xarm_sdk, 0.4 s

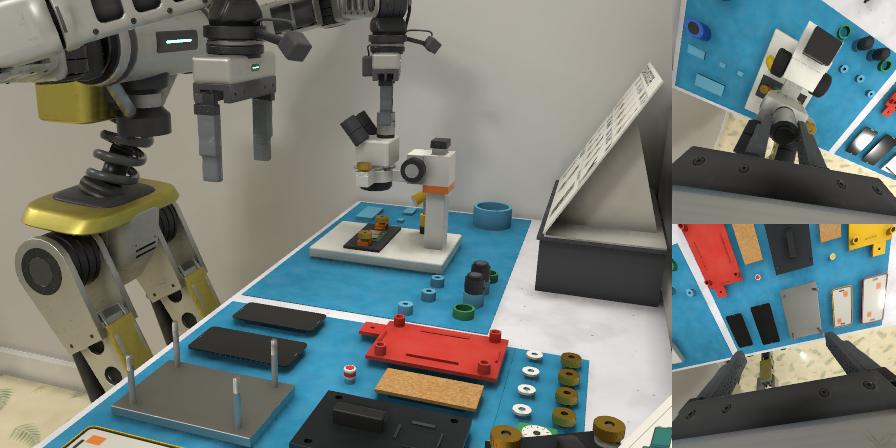R 380 -300 1037, 0 0 -100, 0 -100 0, 110. L 388 264 1008, 2 0 -100, 24 -97 0, 33. Base. Camera 774 -1021 1211, -34 89 -30, 93 36 1
right.set_servo_cartesian([380.3, -299.9, 1036.6, -180.0, 0.0, 0.0])
right.set_gripper_position(850)
left.set_servo_cartesian([387.9, 264.5, 1007.9, 179.8, -0.8, 14.1])
left.set_gripper_position(253)
base.move(0.0, 0.0, 0.0)

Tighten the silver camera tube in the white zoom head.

right.set_servo_cartesian([380.3, -299.9, 1036.8, -180.0, 0.0, 0.0])
left.set_servo_cartesian([387.5, 265.3, 1006.9, 180.4, -0.4, -42.2])
left.set_gripper_position(213)
base.move(0.1, 0.0, 0.0)
